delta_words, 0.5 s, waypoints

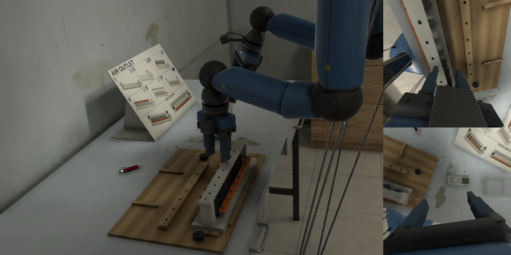R 102 428 1333, -39 91 15, -15 -23 96, 94. L 17 525 1032, -3 100 5, -72 -6 70, 44. Base. Camera 645, -4 39 92, 99 10 0

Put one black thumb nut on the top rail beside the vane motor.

R right 0 L left 20 down 5 away 88 tipaway 2 cw 47 tipleft 7
